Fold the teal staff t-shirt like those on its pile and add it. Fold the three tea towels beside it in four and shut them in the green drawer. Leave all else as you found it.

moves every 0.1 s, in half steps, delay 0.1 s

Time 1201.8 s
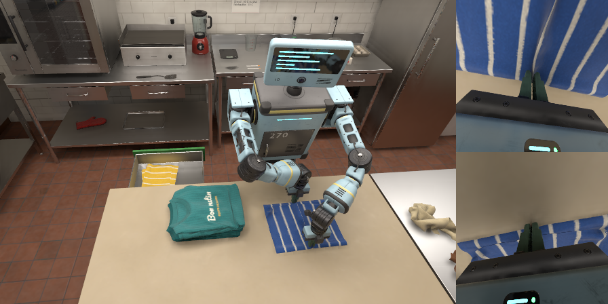C542 R593795482500600500599500513004e529708458 L604796420500600500599500513005e650709472

hold
hold
hold
hold
R499504501
hold
R500506500
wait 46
R500500500
R499500501500500500506
hold
R501500501
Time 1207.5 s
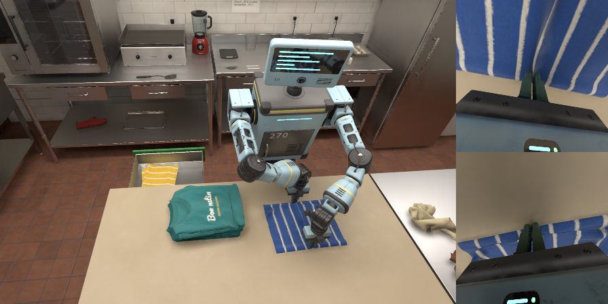C542 R593795482500600500599500513010e529708458 L604796420500600500599500513005e650709472

hold
R500500500500500500497
R500500500500500500495
hold
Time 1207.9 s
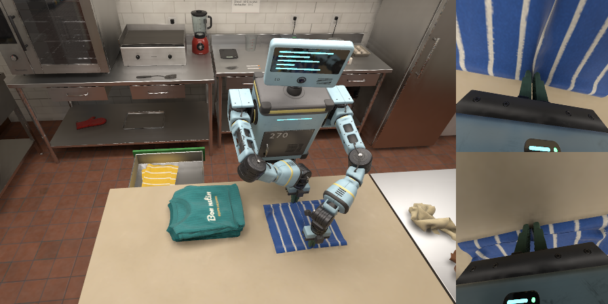C542 R593795482500600500599500513004e529708458 L604796420500600500599500513005e650709472

hold
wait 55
R500496500 L500496500
R500490500 L500490500
R500484500 L501482499
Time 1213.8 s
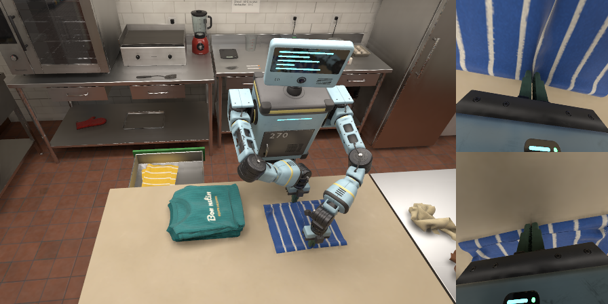C542 R593795483500600500599500513004e529708458 L604795420500600500599500513005e651709472

R500480500 L500478500
R499476499 L500478500
R499478499 L501478499
R500478500 L501476499
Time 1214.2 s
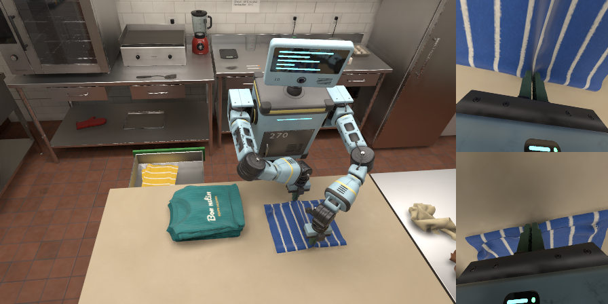C542 R593790482500600500599500513004e528705457 L604790420500600500599500513005e652706472

R500478500 L500476500
R501478499 L500478500
R500478500 L500478500
R500476500 L500476500
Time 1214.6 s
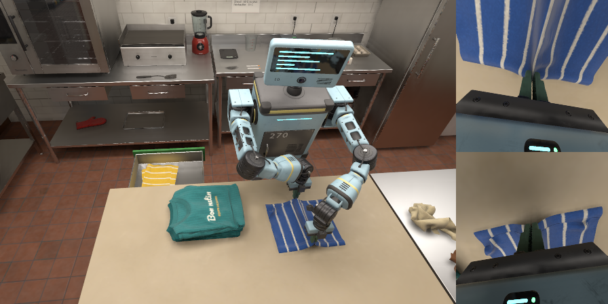C542 R593785482500600500599500513004e527703457 L604785419500600500599500513005e653703472

R500478500e497480497 L500476500500498500500
R500484500 L500482500
R500488500 L500488500
L500494500
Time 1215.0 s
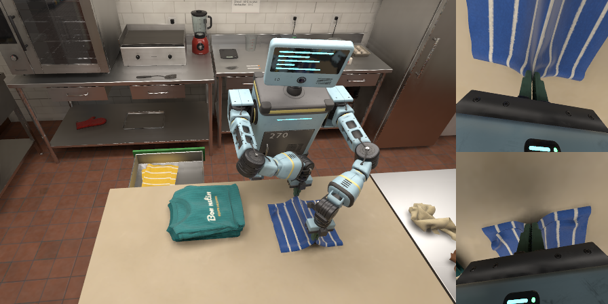C542 R593781482500600500599500513004e527699457 L604781419500600500599500514005e654700472

hold
hold
R500492500 L500492500499500499500
R503482500 L501482499497500500500
R503470500 L501470499496500499500
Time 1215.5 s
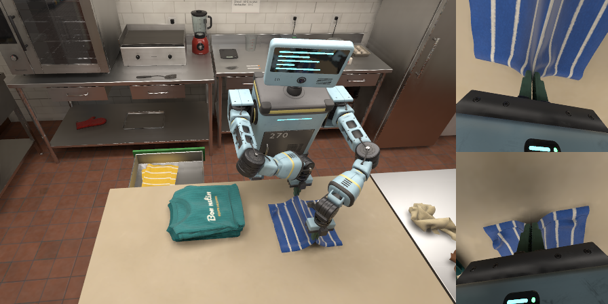C542 R593780482500600500599500513004e527698456 L604780419500600500599500514005e655699472

R503464500 L501464499496500499500
R504460498501500499500 L501460499494500500500
R506460497 L501462499
R504462498 L503460497496500499500
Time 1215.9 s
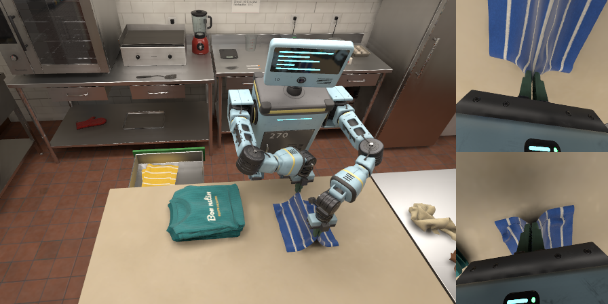C542 R594772482500600500599500514004e526694456 L604772419501600496599500514005e657694472

R504462498e501472501 L503460497496502499500
R506460497 L503460497494502500500
R506460497 L503462497494500500500
R506462497 L504462498494500500500
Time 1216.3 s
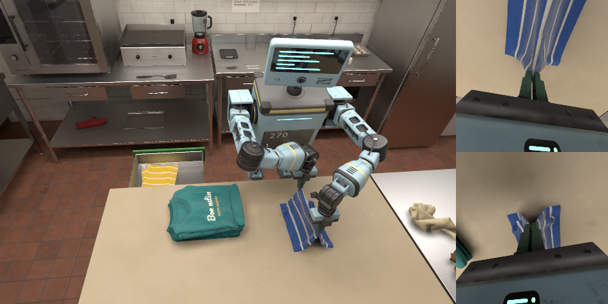C542 R595763481501600500599499514004e526689456 L605763418501600493599500513005e660689472

R508462497 L504460496493500499500
R510462496 L506460494493500499500
R510462496500502500500 L507462496493502499500
R511462494 L508462494493502499500
